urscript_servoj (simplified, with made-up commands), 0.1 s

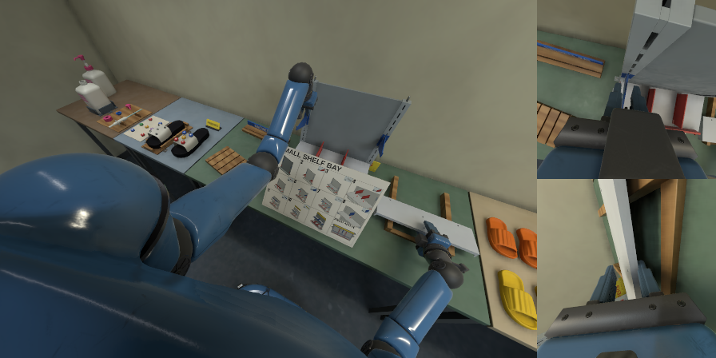R joints 24 6 94 34 -41 -127, 646 -376 60, 91 -1 -41, -41 0 -91, 39. L joints 2 59 68 1 -94 -1, 806 237 312, 54 0 -84, 1 -100 0, 20. Torso joints 627. Base. Camera 97 36 746, 54 29 -79, 48 -88 0
right: servoj([0.4129, 0.1076, 1.6343, 0.5848, -0.7107, -2.2092])
right: rq_move(150)
left: servoj([0.0347, 1.0302, 1.1937, 0.0169, -1.6475, -0.0191])
left: rq_move(202)
set_torso([0.627])
set_base([0.000, 0.000, 0.0000])

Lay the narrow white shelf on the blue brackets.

right: rq_move(247)
set_base([0.000, 0.000, -0.0003])
